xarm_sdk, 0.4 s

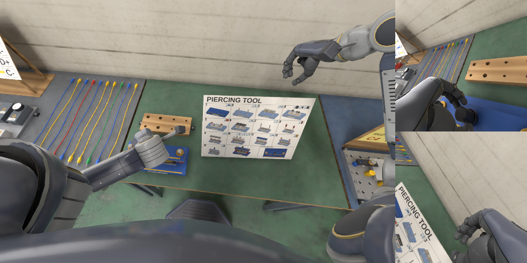R 513 -219 394, 0 0 -100, 87 50 0, 17, tips 15 31 125, 23 63 125, 6 63 125, -10 40 66, -21 39 60. L 329 215 156, 1 0 -100, -71 -71 -1, 32, tips 15 -23 124, 24 -70 125, 6 -70 125, -9 -40 66, -21 -40 59. Base. Head 8 62. Camera 97 9 765, 46 7 -88, 14 -99 0
right.set_servo_cartesian([513.0, -218.8, 394.4, -179.9, -0.2, 119.9])
right.set_gripper_position(151)
right.move_thumb(15.1, 31.0, 124.6)
right.move_index(23.5, 62.9, 125.5)
right.move_middle(6.4, 63.1, 124.9)
right.move_ring(-9.8, 40.4, 65.9)
right.move_little(-21.2, 38.9, 59.6)
left.set_servo_cartesian([328.7, 215.2, 156.2, -179.6, -0.1, -44.9])
left.set_gripper_position(284)
left.move_thumb(15.2, -22.9, 124.2)
left.move_index(24.0, -70.2, 125.4)
left.move_middle(6.2, -69.8, 124.9)
left.move_ring(-9.5, -40.0, 65.6)
left.move_little(-21.1, -39.6, 59.1)
base.move(0.0, 0.0, 0.0)
head.move(8.0, 61.9)

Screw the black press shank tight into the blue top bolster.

right.set_servo_cartesian([513.2, -219.2, 394.3, -179.9, -0.2, 119.9])
right.set_gripper_position(152)
right.move_thumb(15.2, 31.1, 124.8)
right.move_index(23.6, 62.3, 125.6)
right.move_middle(6.4, 63.3, 125.0)
right.move_ring(-10.2, 40.4, 65.8)
right.move_little(-21.0, 38.8, 60.0)
left.set_servo_cartesian([328.2, 214.0, 156.6, -179.9, -0.4, -47.6])
left.set_gripper_position(197)
left.move_thumb(15.2, -27.9, 124.2)
left.move_index(24.0, -65.2, 125.4)
left.move_middle(6.2, -65.8, 124.9)
left.move_ring(-9.5, -40.3, 66.1)
left.move_little(-20.9, -39.6, 59.1)
